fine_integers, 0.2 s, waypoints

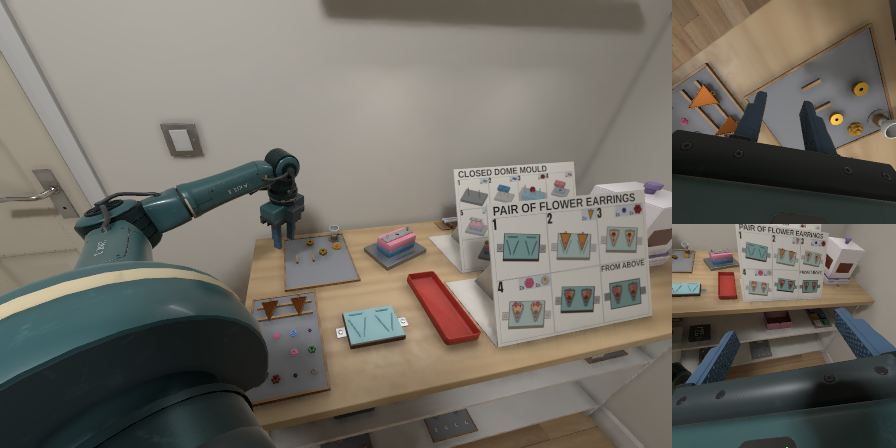R 299 -342 1128, 77 54 -34, 63 -67 38, 110. L 381 533 918, -2 11 -99, 98 22 0, 39. Base. Head 44 31. Camera 94 63 1285, 62 60 -51, 70 -72 0
29858,-34215,112763,-21635,-12170,-17392,11000,38068,53316,91765,-19094,-23815,-1111,3940,0,0,0,7686,5396

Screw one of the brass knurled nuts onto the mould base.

29913,-34229,112758,-21642,-12169,-17386,11000,43778,54946,86745,-11924,-28930,-140,3999,4,0,0,7661,5397
